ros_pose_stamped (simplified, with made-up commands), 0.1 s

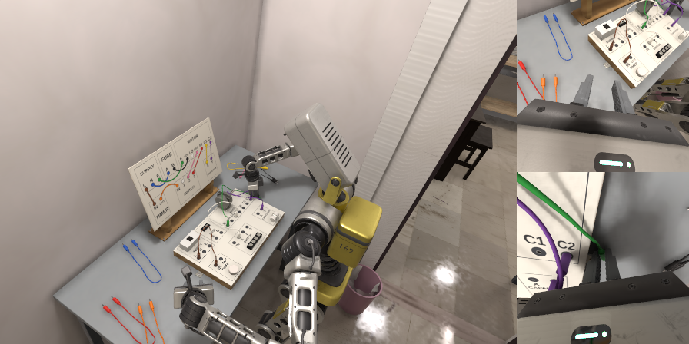R 412 -227 861, -25 -13 -96, 47 -88 0, 10. L 308 399 1019, 48 -57 -66, -77 -64 0, 36. Base. Camera -47 828 1960, 32 -71 -63, -86 -49 12
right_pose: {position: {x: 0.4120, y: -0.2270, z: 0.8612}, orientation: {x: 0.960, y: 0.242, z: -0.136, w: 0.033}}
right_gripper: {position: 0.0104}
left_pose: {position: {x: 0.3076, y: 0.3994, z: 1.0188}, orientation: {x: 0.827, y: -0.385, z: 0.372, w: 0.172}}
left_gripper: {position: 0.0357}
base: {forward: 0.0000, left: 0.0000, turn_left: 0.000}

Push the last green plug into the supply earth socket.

right_pose: {position: {x: 0.4120, y: -0.2270, z: 0.8630}, orientation: {x: 0.960, y: 0.243, z: -0.135, w: 0.035}}
right_gripper: {position: 0.0000}
